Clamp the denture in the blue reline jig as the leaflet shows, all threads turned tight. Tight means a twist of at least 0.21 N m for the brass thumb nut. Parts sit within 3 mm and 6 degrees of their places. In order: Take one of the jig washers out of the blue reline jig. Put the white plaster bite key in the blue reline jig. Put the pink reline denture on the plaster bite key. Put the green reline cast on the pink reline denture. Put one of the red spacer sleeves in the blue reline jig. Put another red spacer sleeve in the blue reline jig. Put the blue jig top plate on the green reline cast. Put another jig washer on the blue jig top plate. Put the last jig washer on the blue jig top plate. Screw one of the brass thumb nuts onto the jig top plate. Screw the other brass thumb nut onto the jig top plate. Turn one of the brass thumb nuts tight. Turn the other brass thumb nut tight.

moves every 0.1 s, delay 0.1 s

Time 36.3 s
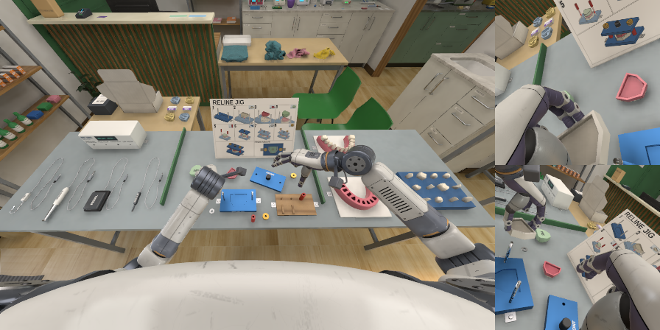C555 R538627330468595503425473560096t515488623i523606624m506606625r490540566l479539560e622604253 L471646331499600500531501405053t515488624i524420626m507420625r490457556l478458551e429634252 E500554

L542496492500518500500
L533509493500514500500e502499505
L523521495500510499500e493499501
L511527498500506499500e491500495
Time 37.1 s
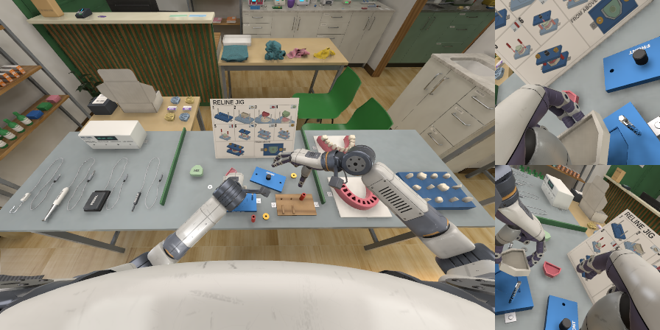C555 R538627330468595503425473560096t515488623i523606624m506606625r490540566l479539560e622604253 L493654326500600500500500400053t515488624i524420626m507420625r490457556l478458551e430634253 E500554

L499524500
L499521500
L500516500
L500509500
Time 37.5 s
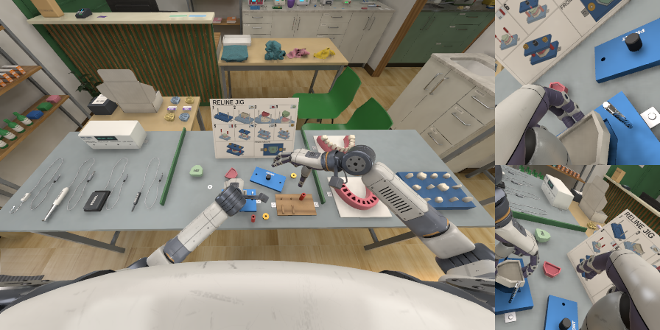C555 R538627330468595503425473560096t515488623i523606624m506606625r490540566l479539560e622604253 L493665327500600500500500400053t515488624i524420626m507420625r490457556l478458551e429634250 E500554

hold
hold
hold
L500501499500501501500
L500502499500501502500
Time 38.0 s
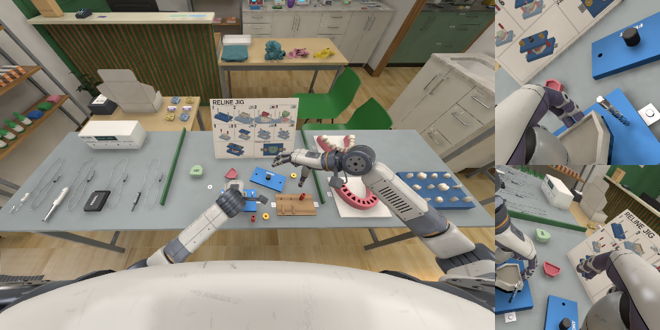C555 R538627330468595503425473560096t515488623i523606624m506606625r490540566l479539560e622604253 L493668327500600500500500400053t515488624i524420626m507420625r490457556l478458551e429634249 E500554

L500503499
L501503499
L500504499
L500504500t500477496i500511498m499512497
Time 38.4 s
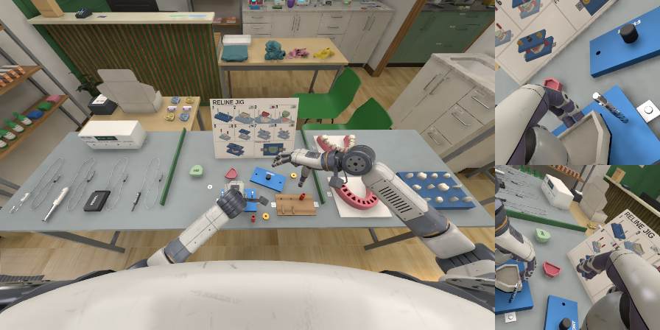C555 R538627330468595503425473560096t515488623i523606624m506606625r490540566l479539560e622604253 L493669326498600500499500400053t515488624i524420626m507420625r490457556l478458551e429634249 E500554

L500504500
L500503500
hold
hold
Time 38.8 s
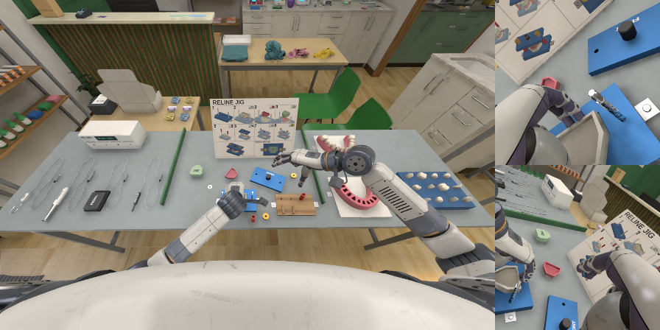C555 R538627330468595503425473560096t515488623i523606624m506606625r490540566l479539560e622604253 L493671326498600500499500400053t514489624i524420625m506420625r490457556l478458551e429634249 E500554

R494504503501500500500t500511501i500485501m500488500 Lt500488499i500505500m500506499
R487508506503500499500 Lt500501500i500501500m500501500
R477514511505500499500t500513501i500488500m500488500 L500500500t500502500i500498500m500498500
R470520514506500499500t500512500i501491500m500488500 L500499500t500504500i500496500m500496500
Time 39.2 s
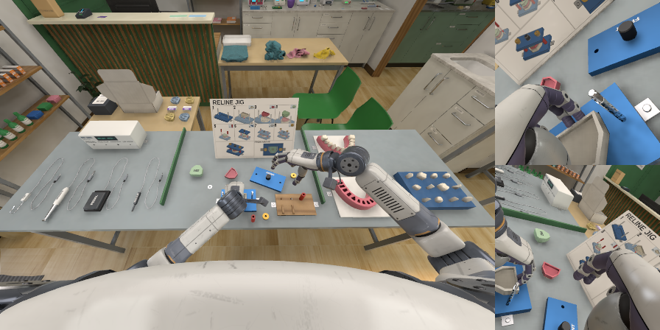C555 R535629332469595505425472559080t515498624i523591625m506595625r490540566l479539560e620606254 L492670326498600500499500400056t514490624i524419625m507419625r490457556l478458551e429634249 E500554

R464525517507500498500t500506500i501495500m500490500 L499492500500501500500t500506500i500493500m500493500r500501502l500501501
R460526519509500498500t500504500i500496500m500495500 L497483500501502500500t500501500i500498500m500498500l500500503
R458527520509499498500t500503500 L486477501501507498500t501498500r500502506l500501504e477494504
R458528520509499498500t501516499i499492500m500493499r500501498l500501498 L474474502502513495500i499502500r500501504l501503504e456487503
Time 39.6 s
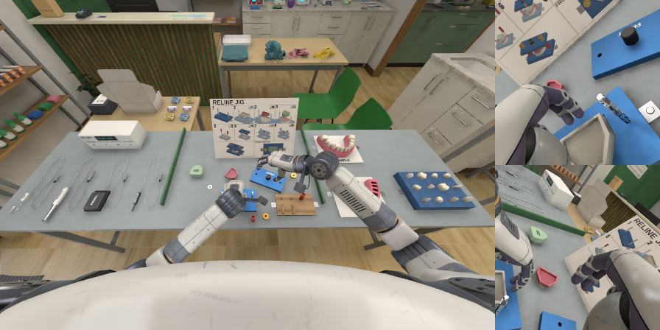C555 R519640340471594515424467556063t515507624i524585625m506585625r490540566l479539560e608615260 L492666326499600501496501400065t514494624i524414625m507414625r490458558l478459553e428634250 E500554

R458527520509500497500t500505500i500497500m500497500r500501500l500501499 L460475503503521493500l501502504
R458527519510500497500t500498500i500501500m501500500r500500501 L452477503504526491500t500499500r500502503l501501504
R458527519510500498500 L447478503505528490500r500502503
R460526519509500498500m500502500 L449478503505528490500r500501503
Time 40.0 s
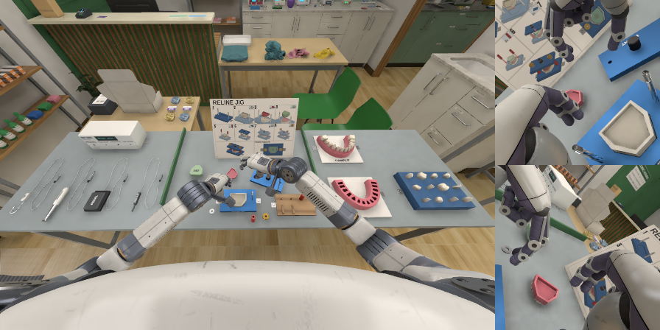C555 R502651349474593527422464551055t515512624i523582626m506582625r490540566l479539559e591624265 L475656328510599504466507406061t515491624i524416625m507415625r490460563l479461558e404625250 E500554

R467522516507500499500t500499500 L455479504504525491500e431432505
R476518513506500499500 L462482504503521492500r500499501e447433509
R481514510505500499500 L466486503502518493500r500499501
R485511508504500499500 L467487504503516494500
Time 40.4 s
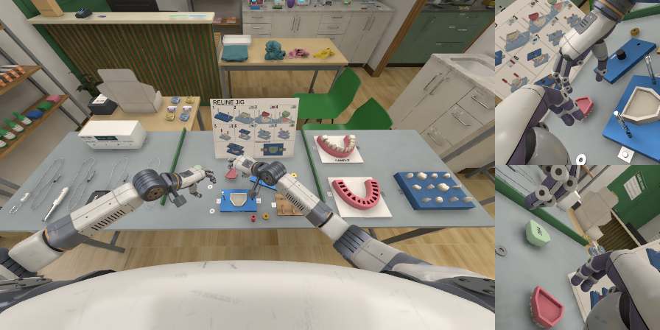C555 R489660356476590536421461547059t515510624i523583626m506584625r490540566l479539559e578627269 L458648329523597504437518424061t515491624i523416625m507415625r490460565l479461559e375599252 E500554

R488509506 L468488504503515494500e485470498
R492506504502501500500 L473489503502513495500e493488494
L481491502501510496500e498499493
L490495500501507497500
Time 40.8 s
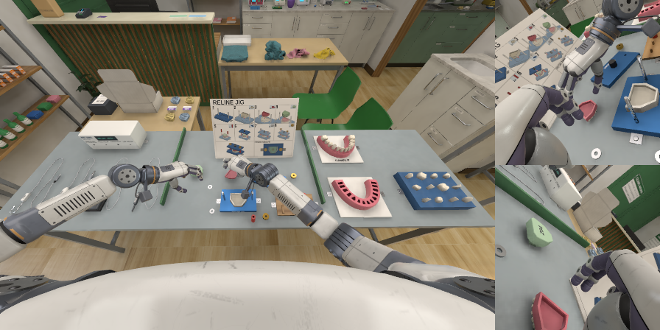C555 R484663359477589539421459546059t515510624i523583626m506584625r490540566l479539559e572628271 L446643330530595502425525439061t515491624i523416625m507415625r490460566l479461559e367584251 E500554

L497498500
hold
L500500500
hold
R500500500499500499500
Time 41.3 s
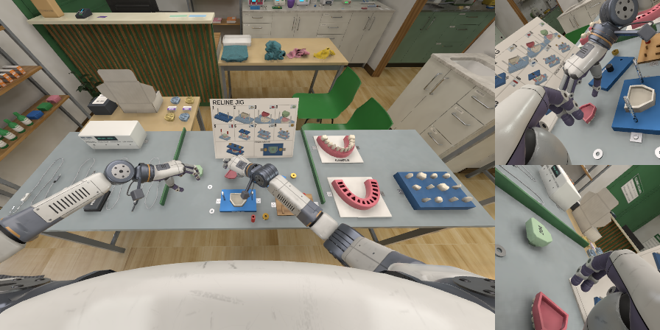C555 R484663359477589539421459546059t515510624i523583626m506584625r490540566l479539559e571628270 L444642331532595502423527442061t515491624i523416625m507415625r490460566l479461559e367585250 E500554

R499502501496500497500
R498504504491500495500
R496508507485500491500
R494511509480500488500
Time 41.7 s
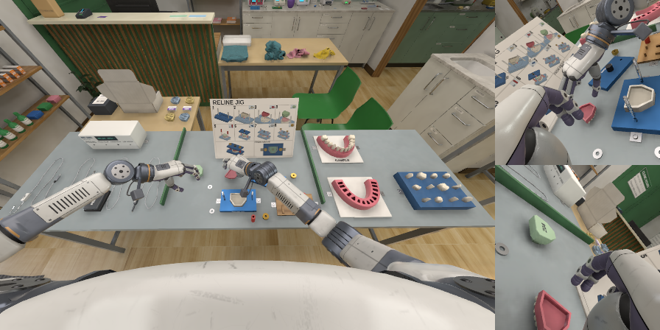C555 R484664359480592534419465548059t515510624i523583626m506584625r490540566l479539559e569627273 L444642331532595502423527442061t515491624i523416625m507415625r490460566l479461559e367585250 E500554

R494513509479500487500
R495514507480500488500t500505500i500495500m500495500
R497514504487500492500
R499513501494500496500t500505500i500495500m500495500
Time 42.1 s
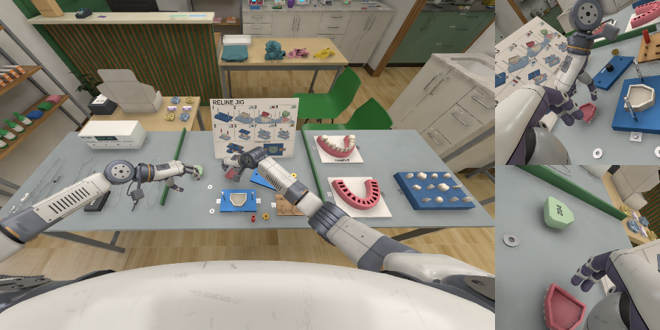C555 R483670361497600505416494554057t515511624i523582626m506583625r490540566l479539559e559620286 L444642330532595502423527442061t515491624i523416625m507415625r490460566l479461559e367585250 E500554

R501509500t500504500i500495500m500495500
Rt500504500i500495500m500495500
Rt500499500i501500500m500498500
R500501500t500508499i500497499m500498499r500500499
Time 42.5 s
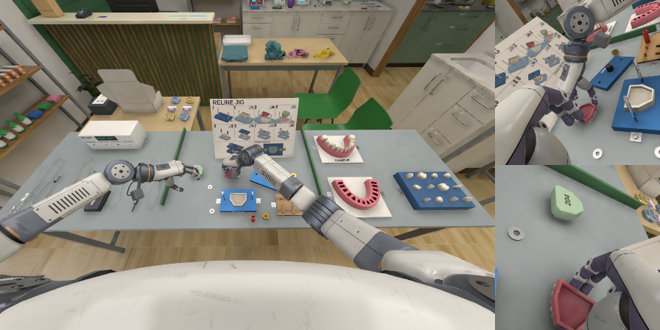C555 R483674362500600500416500554047t515515625i523577626m506577625r490540566l479539559e556619288 L444642330532595502423527442061t515491624i523416625m507415625r490460566l479461559e367585250 E500554

Rt501517497i499493498m500494498r500500497l500500498
Rt501523495i499490498m500491497l501500497
Rr500500497
Rt501522496i499488499m500489498r500500497l501501498
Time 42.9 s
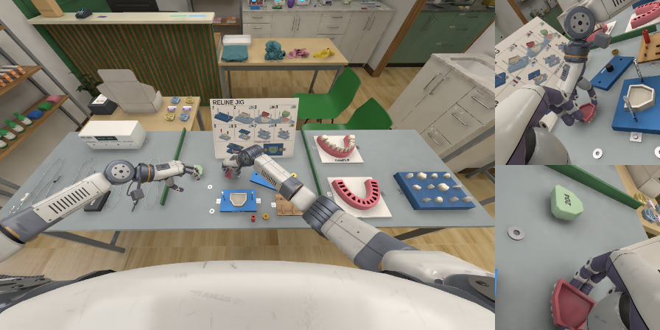C555 R483674362500600500416500554044t515517624i524576625m506576625r490540564l479540557e556619288 L444642330532595502423527442061t515491624i523416625m507415625r490460566l479461559e367585250 E500554

Rr500500497l500500498
R500496499500501500500t502521496i499488498r500500497l500500498
R501489497500502500500
R502484490500508500500r500501497l500501498
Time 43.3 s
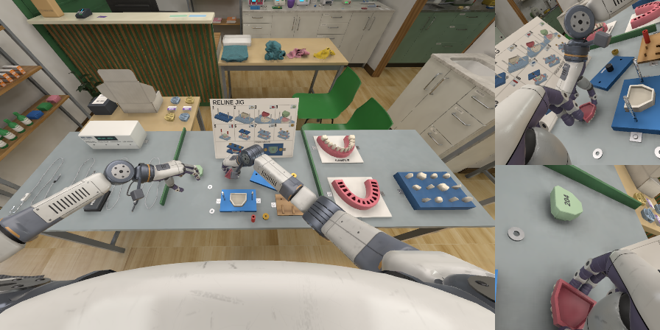C555 R483673361500600500416500555044t515517624i524575626m506576625r490540560l479540555e557619288 L444642330532595502423527442061t515491624i523416625m507415625r490460566l479461559e367585250 E500554

R505484479500517500500
R507485469500525500500
R509485464500529500500t502522496r499501498l500501498
R510486463500531500500e503518464
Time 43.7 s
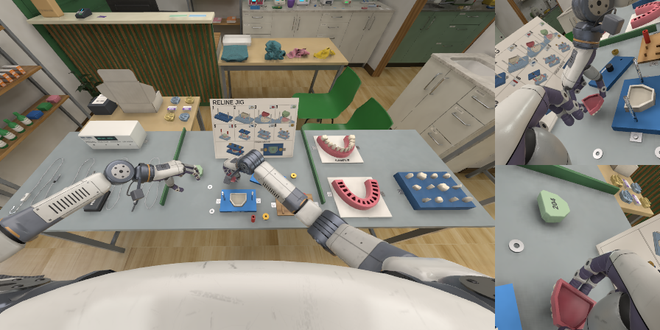C555 R485666352500600500434500575044t515517624i524575625m507576625r490541558l479541553e560625279 L444642330532595502423527442061t515491624i523416625m507415625r490460566l479461559e367585250 E500554

R510487462500532500500e501514467
R509487463500531500500m499490497r500502499e500510474
R508488464499531500500e494509475
R508493468499527499500
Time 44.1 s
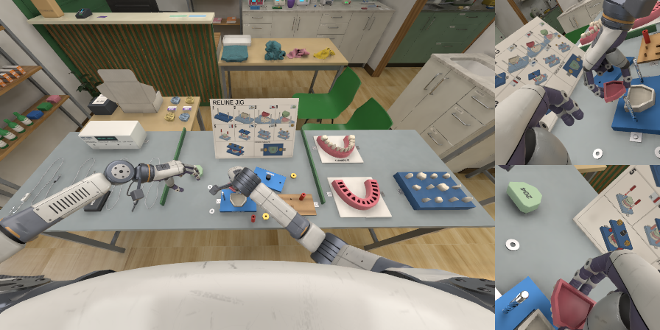C555 R489661338499600501469499595044t515517624i524575625m506575625r490542556l478542551e561631265 L444642330532595502423527442061t515491624i523416625m507415625r490460566l479461559e367585250 E500554

R505502474499521499500
R503511482500514499500
R501517492500507499500
R501515498
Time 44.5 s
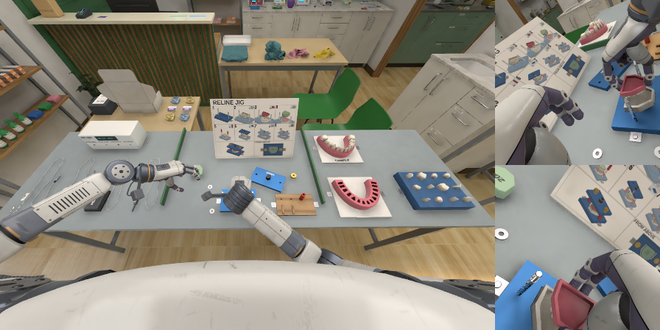C555 R491661327500600501500499600044t515516624i524575625m506575625r490543556l478542551e557634255 L444642331532595502423527442061t515491624i523416625m507415625r490460566l479461559e367585250 E500554

R500508500
hold
hold
hold
